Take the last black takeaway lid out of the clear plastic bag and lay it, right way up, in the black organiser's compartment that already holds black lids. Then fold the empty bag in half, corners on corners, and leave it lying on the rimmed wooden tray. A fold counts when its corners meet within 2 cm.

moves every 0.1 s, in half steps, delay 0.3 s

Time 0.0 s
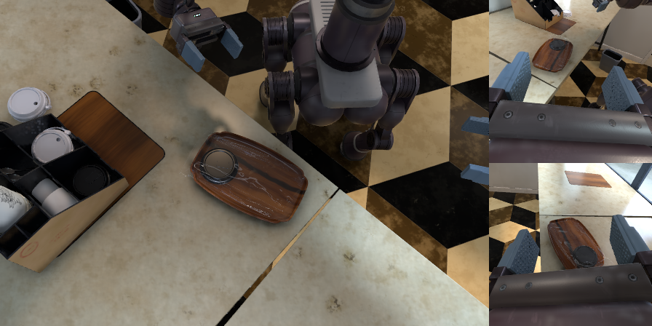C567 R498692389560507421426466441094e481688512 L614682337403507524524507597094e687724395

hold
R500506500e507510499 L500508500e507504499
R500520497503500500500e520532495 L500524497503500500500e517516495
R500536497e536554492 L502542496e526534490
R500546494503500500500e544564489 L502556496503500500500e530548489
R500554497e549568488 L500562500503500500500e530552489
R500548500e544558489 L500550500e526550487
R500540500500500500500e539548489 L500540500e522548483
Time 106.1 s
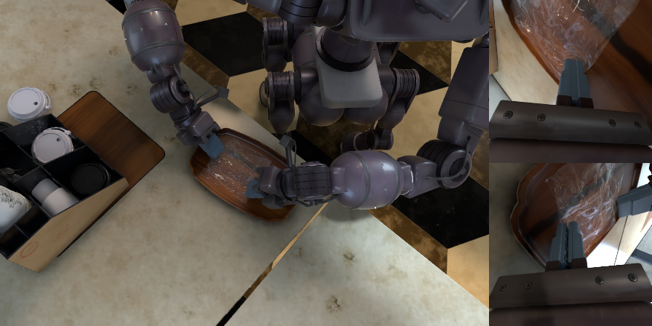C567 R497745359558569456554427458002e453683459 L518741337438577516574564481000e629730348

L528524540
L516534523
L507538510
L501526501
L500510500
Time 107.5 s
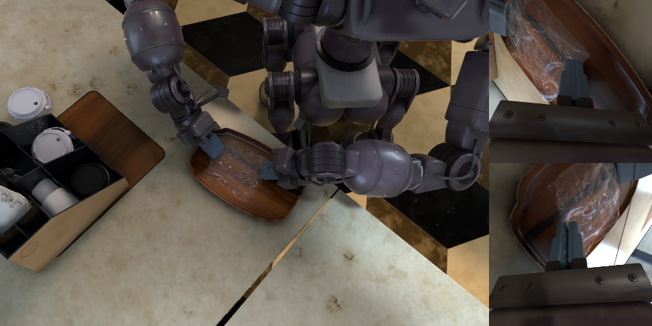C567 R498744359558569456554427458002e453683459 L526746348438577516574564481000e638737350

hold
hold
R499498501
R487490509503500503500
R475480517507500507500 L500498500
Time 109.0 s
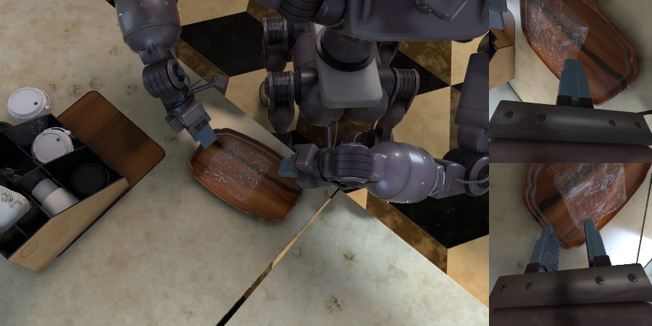C567 R490735363546580463545443431035e455666459 L538728343439575527568567470000e644730344

R500498500520532490500e499494496
R499498499517530489500e499508501
R499498499517530489500
R499498499520532490500e499492493
R501498499520532490500e497506500
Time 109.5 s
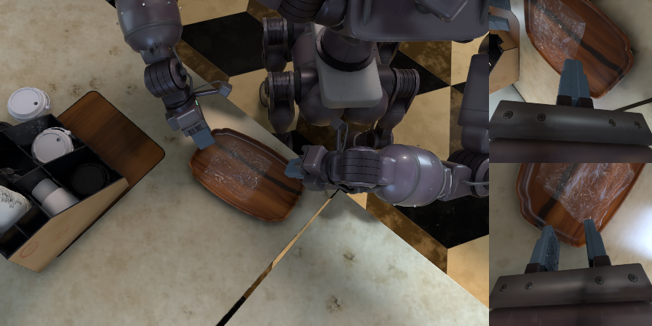C567 R490734363544582464519453414035e455665458 L538727343439574528568567470000e644730344

R500498500517530489500
R497498500517530489500
R499498499520532490500e499504496
R499498499519532488500e499518499
R499498499517532489500
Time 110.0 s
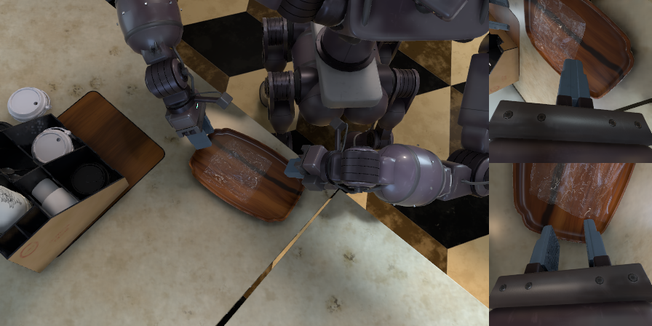C567 R490734362542584466488468406035e454665458 L538727343439574528568567470000e644730344

R500498500519530491500
R501498499519530491500
R499498499519532488500e497510497
R499498499517530489500e496520501
R499500499510518493500
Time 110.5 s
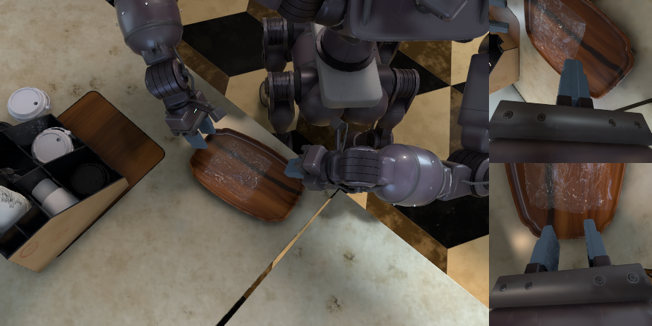C567 R490733362540586469456489411035e454664456 L538727343439574528568567470000e644730344

hold
R500500500
hold
hold
hold
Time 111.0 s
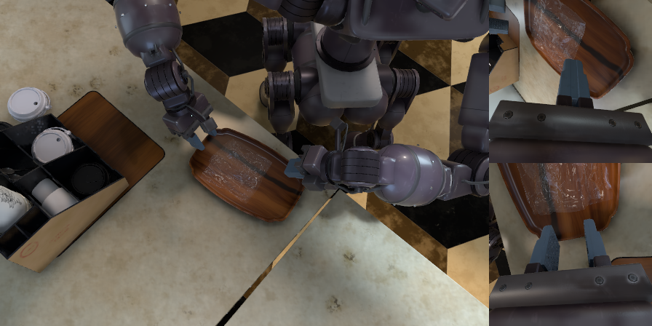C567 R490733362541587471441501419035e453666456 L538727343439574528568567470000e644730344

R518512475505500506505
R536524454509500513500e477492410
R539532448512500516500e478504401
R532530458509502513500
R520528474505502509500
